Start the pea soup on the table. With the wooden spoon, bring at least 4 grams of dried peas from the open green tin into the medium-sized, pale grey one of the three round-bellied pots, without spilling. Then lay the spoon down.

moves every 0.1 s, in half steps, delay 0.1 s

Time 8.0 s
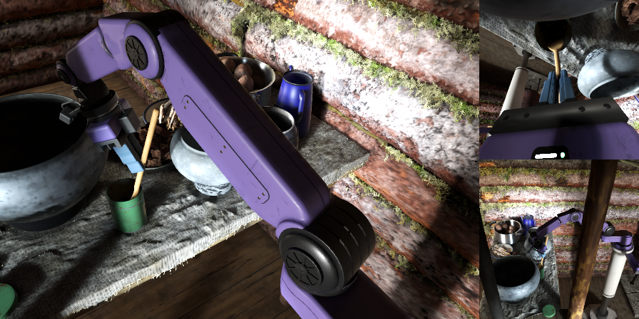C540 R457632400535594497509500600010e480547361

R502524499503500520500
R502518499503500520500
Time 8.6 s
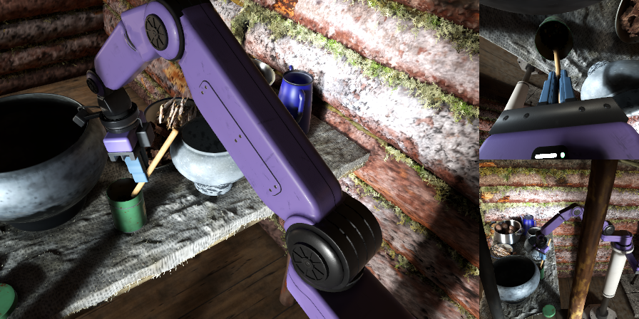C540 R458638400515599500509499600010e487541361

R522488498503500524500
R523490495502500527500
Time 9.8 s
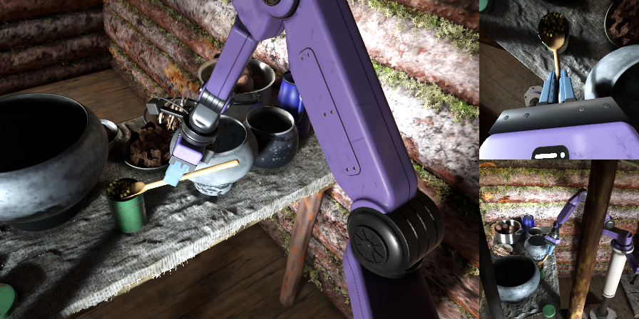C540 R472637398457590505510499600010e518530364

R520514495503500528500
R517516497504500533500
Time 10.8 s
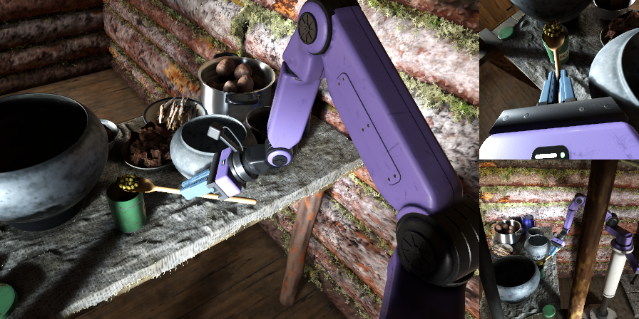C540 R479645397421560509511499599010e532545376

hold
hold
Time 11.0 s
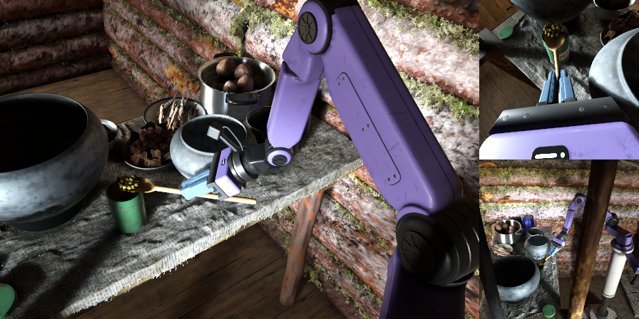C540 R478645397421560509510499599010e532545376

R508484505501502506500
R515468509502504511500e518484506
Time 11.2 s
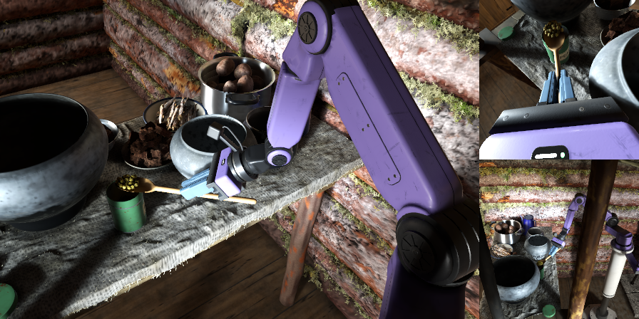C540 R478644397421560509510499599010e532545376

R528462515500506507500e523472507
R538462519499510503500e528466499
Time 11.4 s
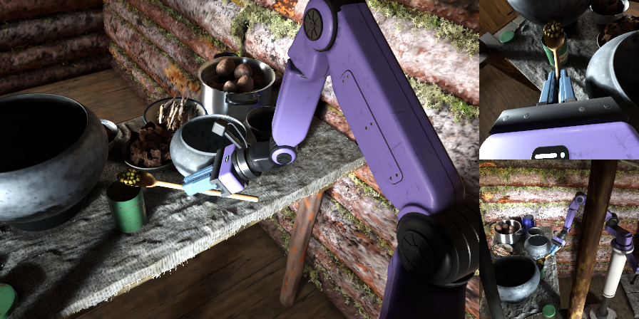C540 R480641399418557511512498599010e534543376

R549462526500514500500e536464497
R557466531500514500500e540468496
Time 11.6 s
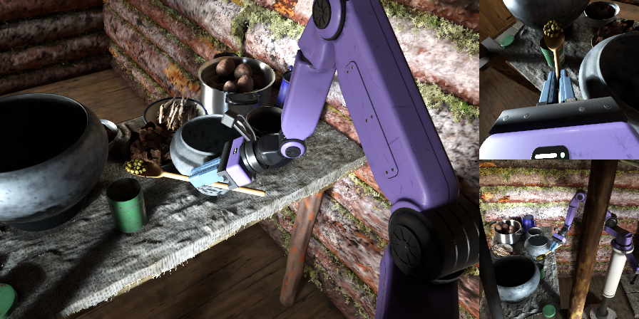C540 R484637401418556514516499599010e537540376

R563470534500516500500e546474495
R567474536500518500500e545478493
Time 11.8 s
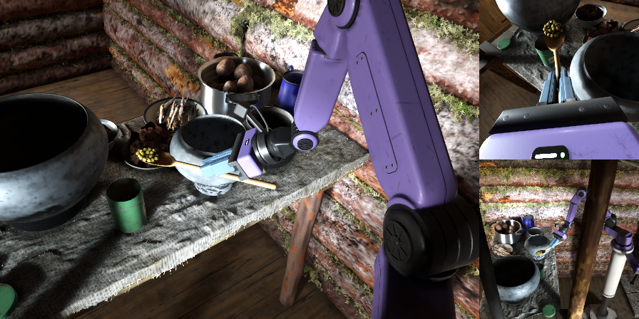C540 R490633404419556518521499598010e541536376

R568478538500518500500
R565484537500516500500
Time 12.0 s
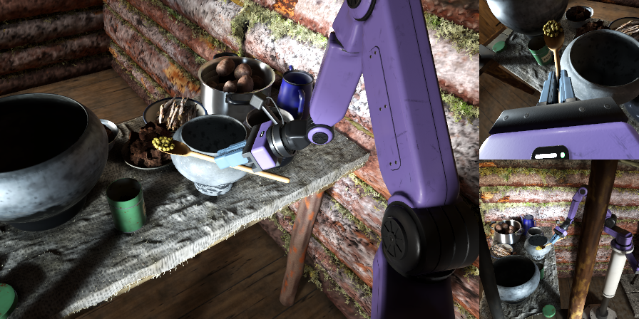C540 R498630408421556524528499596010e547533375

R562490537500516500500
R559496534500516500500
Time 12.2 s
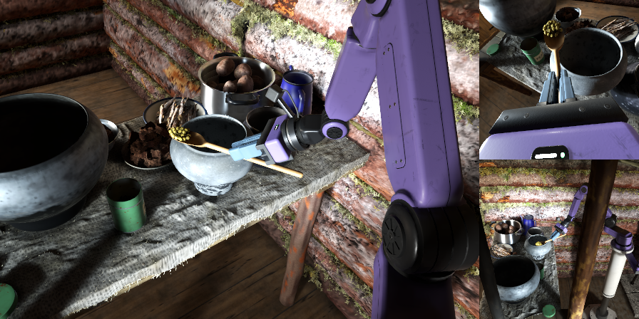C540 R505628412422556529534499594010e552532374

R551498530500514500500
R541500524500512500500
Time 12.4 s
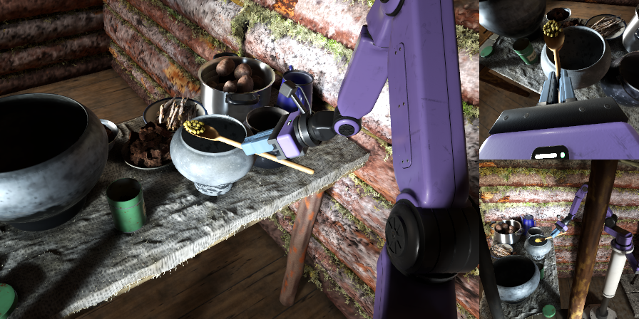C540 R512627416424556533539499592010e556532374

R529500517502508499500
R519498512501506497500
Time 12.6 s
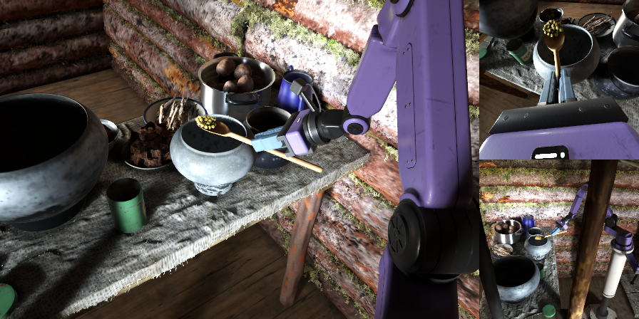C540 R516627419426556537543499590010e558532374

R508492505493502488500e485478488
R500486500485500476500
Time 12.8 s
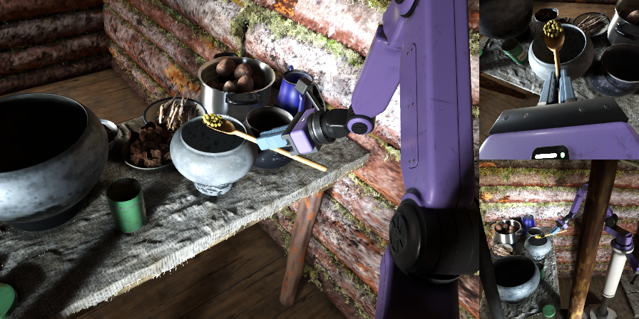C540 R519627420427557538546498589010e560532374

R497484499484500470500
R498484501485500467500
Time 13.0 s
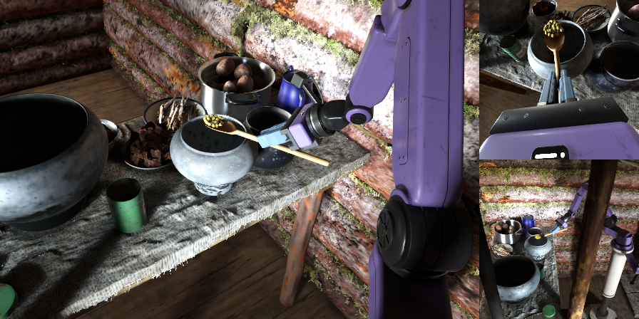C540 R519626420432565535545499589010e556528371

R495484503483500468500
R491484505484500470500
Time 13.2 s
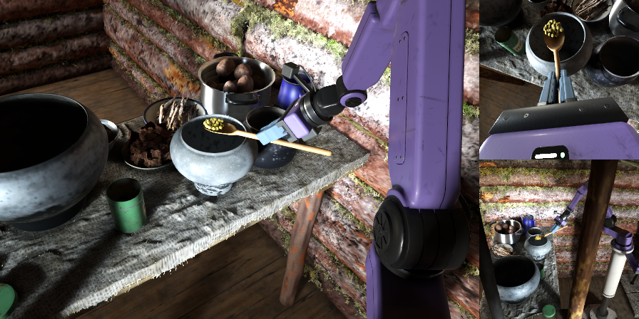C540 R519624420441575531545499589010e553524367

R489484505484500470500
R490482506484502470500
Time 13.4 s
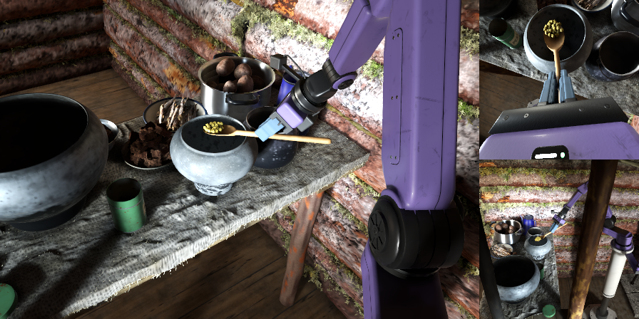C540 R518622421450583526545499589010e549522364

R488480507484502470500
R485480507483500468500
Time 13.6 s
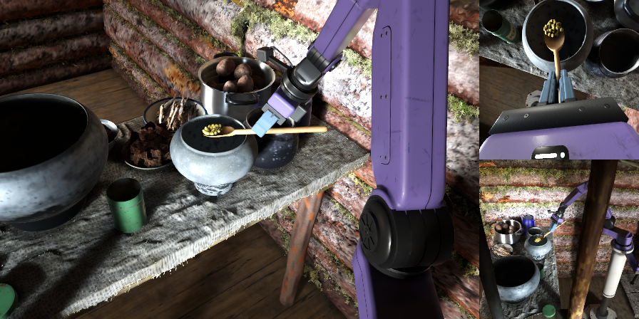C540 R516620422460589521545499589010e545521363

R484478508482500467500
R481476512482502467500
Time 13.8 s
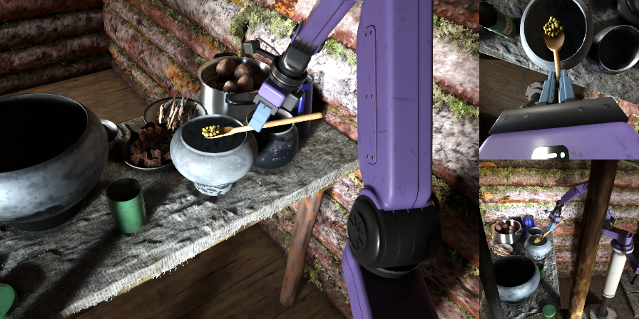C540 R514618423471595515544499590010e539521363

R480476513482502467500
R475476513482500467500
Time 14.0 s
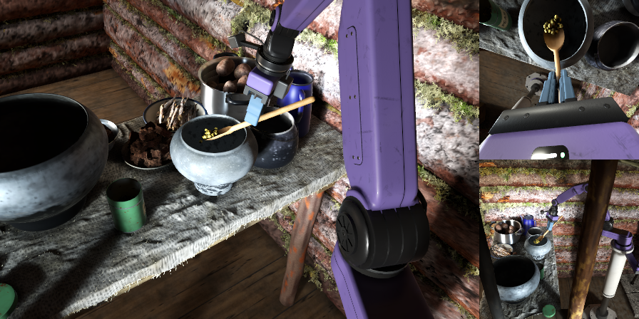C540 R512615424484598509545499589010e534522364

R475476513485500467500
R475478513487500471500
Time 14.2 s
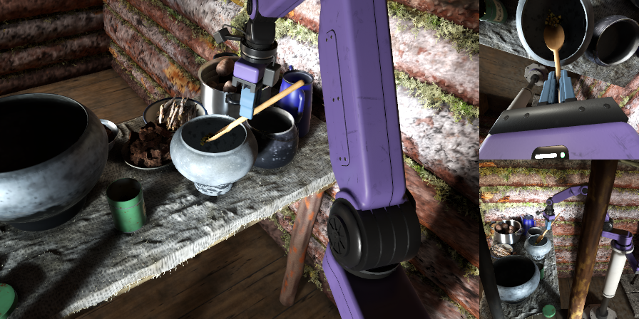C540 R510612425497600502545500589010e528525366

R483486510490500480500
R491494505495500491500
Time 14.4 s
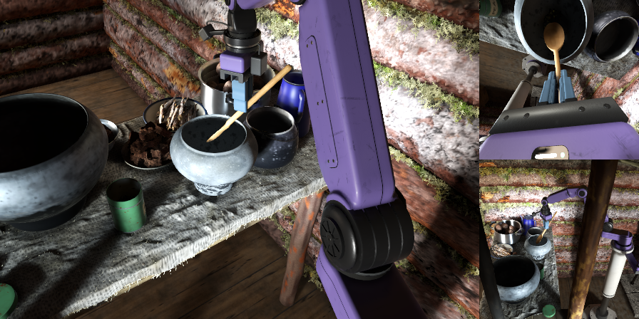C540 R507610427508600497545499589010e522528369

hold
hold
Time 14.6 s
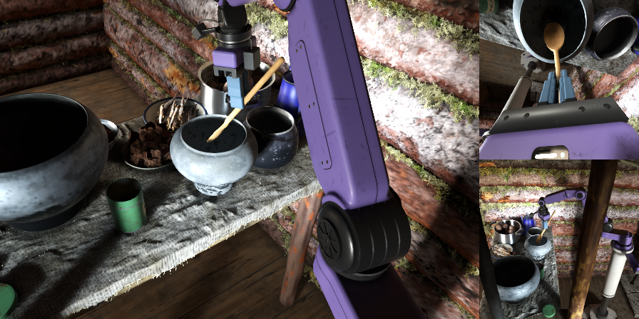C540 R506609427512599495545499589010e520530370

hold
hold
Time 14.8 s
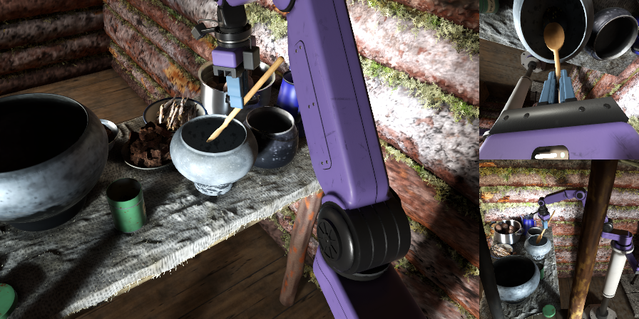C540 R506609427512599495545499589010e520530370

R501488497502498503500
R500478493502494508500
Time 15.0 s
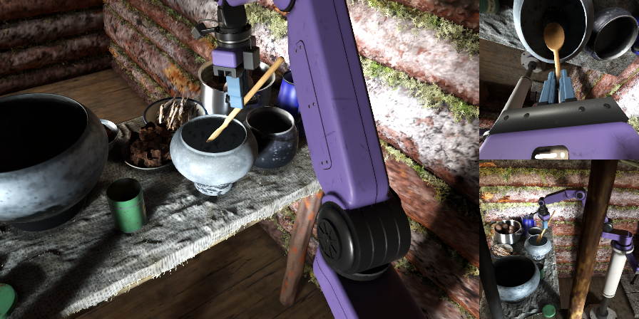C540 R506609427512599495545499589010e520530370

R498470485506488513500
R494470475509482518500
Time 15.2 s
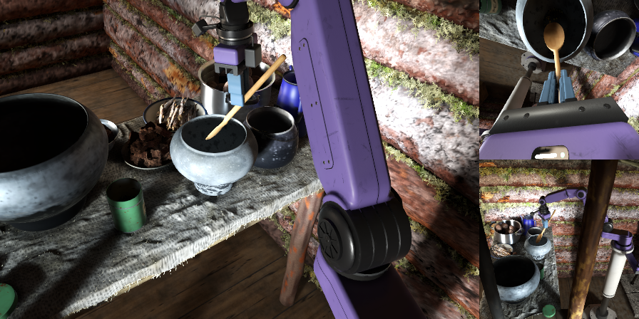C540 R506607427509599496543500590010e522528369

R484478463508478521500
R476492456506476522500
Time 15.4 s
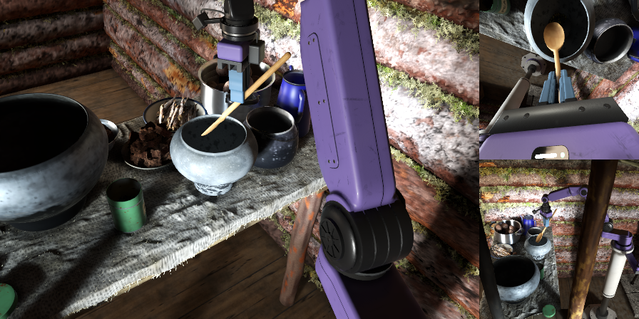C540 R505603424503600500537499593010e524524364

R469502453506474525500
R465508451506472525500
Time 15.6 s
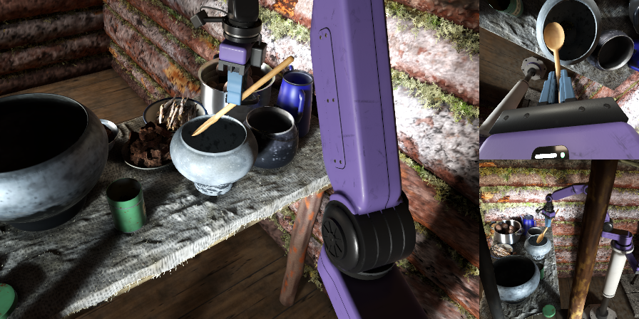C540 R503602419494600502528499596010e527520359

R465516451503474524500
R465524451503474524500
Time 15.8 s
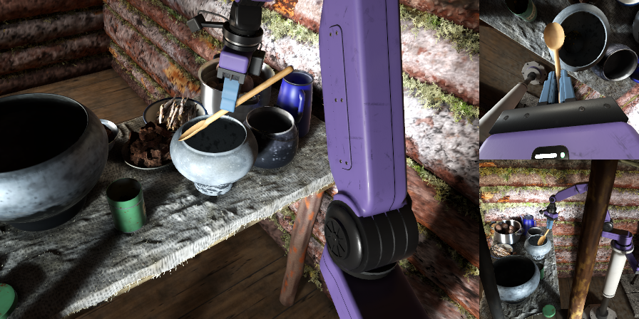C540 R499603414485599504518499598010e528517355

R462530450501474525500
R461536451500474523500
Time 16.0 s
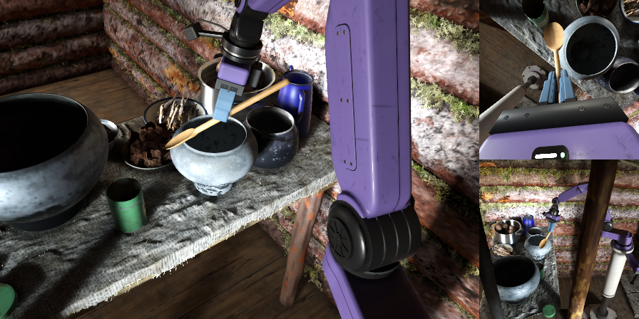C540 R495606408475597503508499600010e530516353

R458540451499474524500
R455544450499472524500
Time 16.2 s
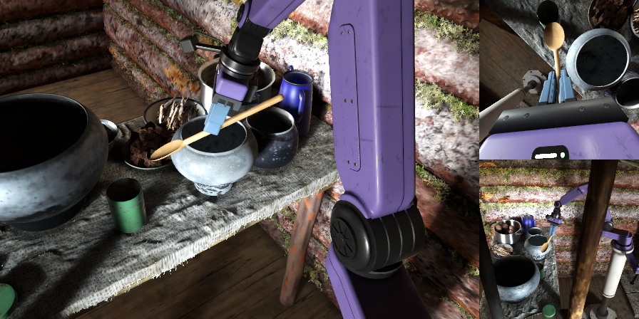C540 R491610403467594500498500600010e530516352

R453548451498472523500
R447550453496472524500
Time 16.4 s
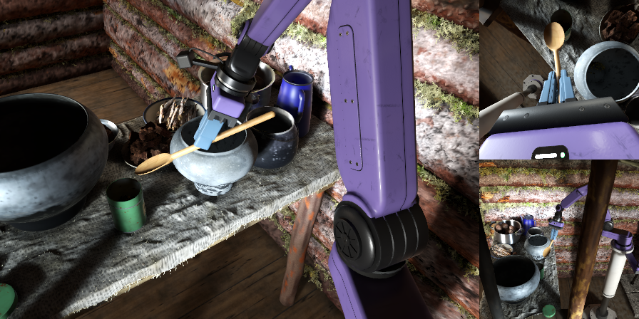C540 R486615397458591495488500599010e529517354

R444550455494472525500
R442552456493472523500
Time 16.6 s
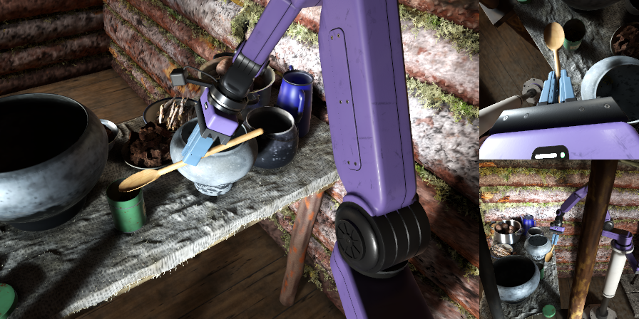C540 R480620392451587489478500597010e527520358

R438558456494472520500
R433562456494472520500
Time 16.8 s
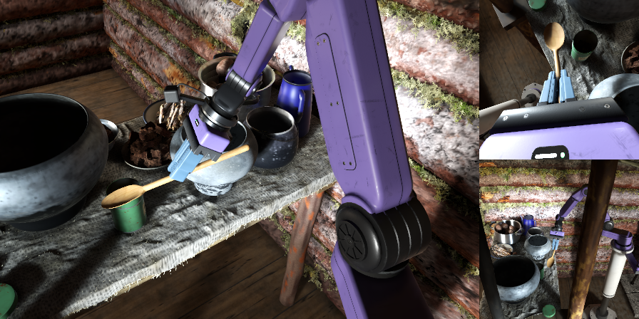C540 R474626387446582481468500595010e523524363

R435566460493472519500
R436568462492474517500
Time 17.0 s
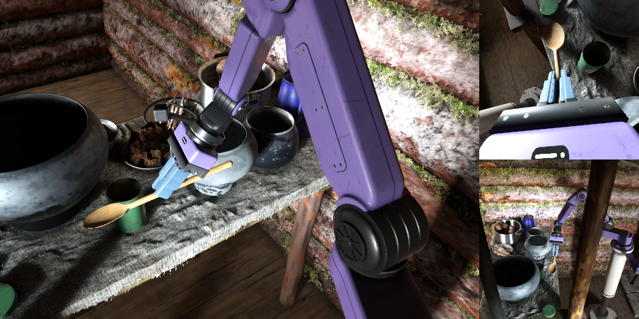C540 R467633382442577473458500591010e517531368

R438572463491478515500e446584531
R441576466492482514500
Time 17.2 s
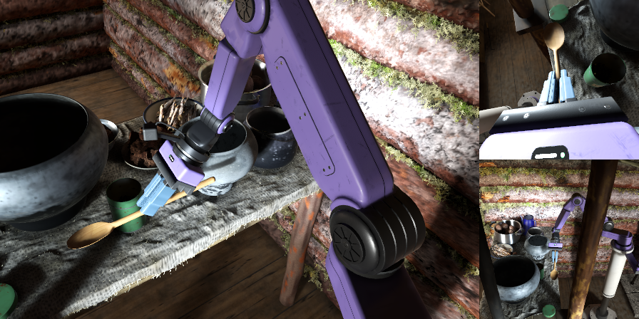C540 R460641377441572464448500586010e510539372

R446580470493486511500
R453582473494490509500
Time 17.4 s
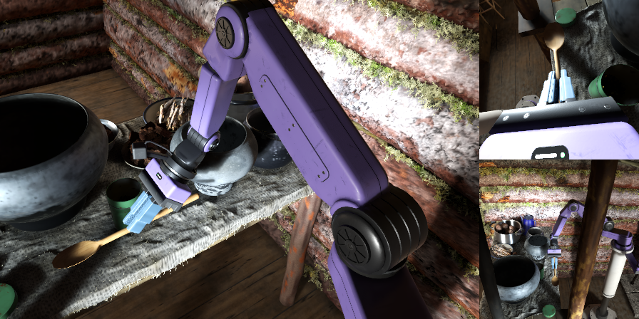C540 R453650374440567457442500582010e504550375

R471578483496494505500
R486570492499498503500
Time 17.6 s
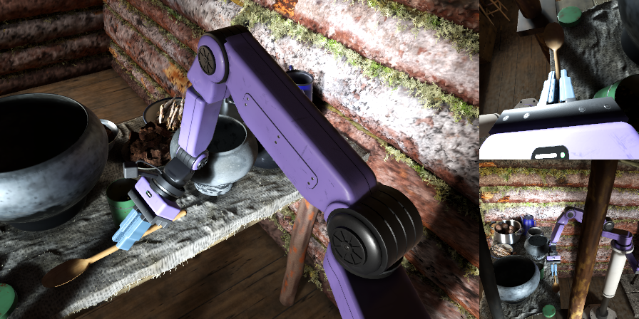C540 R448659370439564453439500579010e498560377

R494550499
R498530501
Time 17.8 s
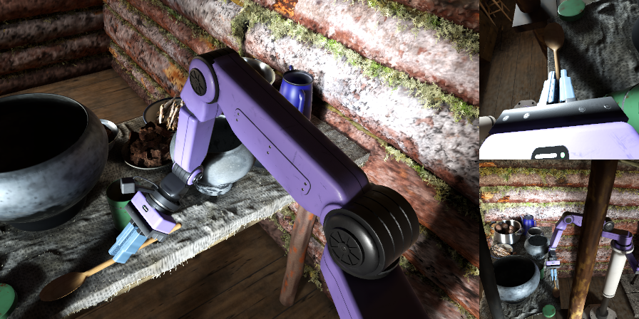C540 R446667369439563452438500578010e496568378

R501512502500500500500
hold
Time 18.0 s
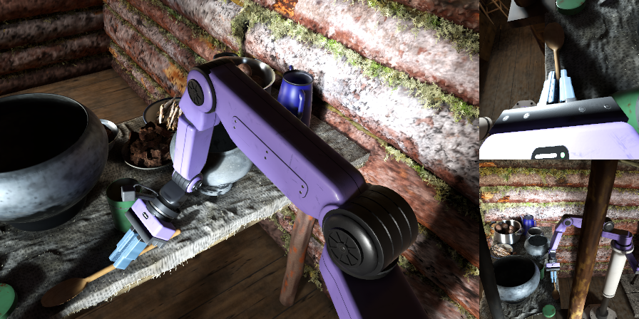C540 R446670369439563452438500579010e495571378

hold
R500500500500500500525
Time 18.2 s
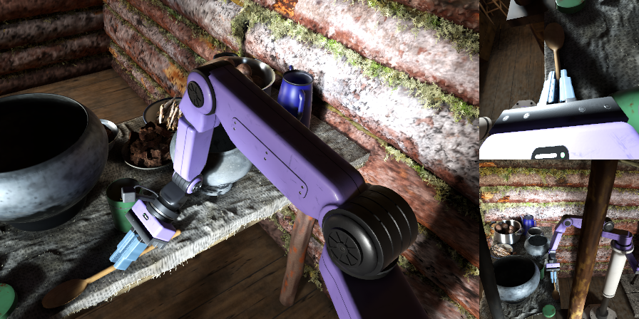C540 R446671369439563452438500578010e495571378

hold
hold
hold
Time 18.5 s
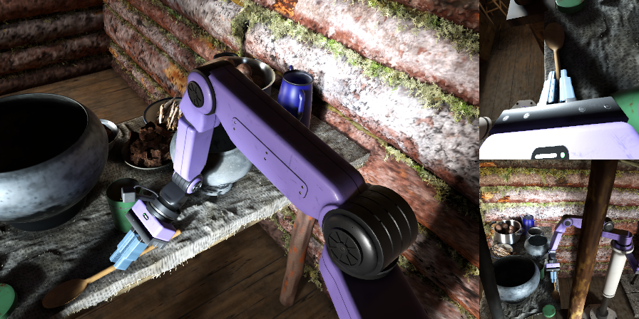C540 R446671369439563452438500578010e495571378

hold
hold
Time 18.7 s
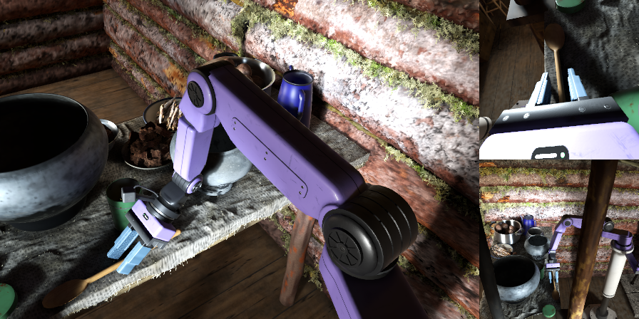C540 R446671369439563452438500578035e495571378

R500494500
R502482499
